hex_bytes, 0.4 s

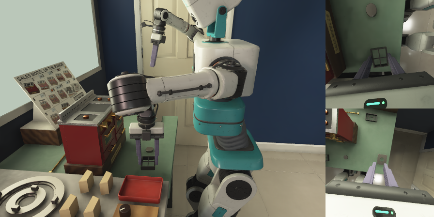R -58 228 1206, -20 98 2, 11 0 99, 28. L -63 533 727, 0 100 0, 100 0 0, 56. Base. Camera 592, 0 38 92, 100 1 0

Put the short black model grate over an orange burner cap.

800800800800800800C877D180C2E78107FF2BBA4B800800800
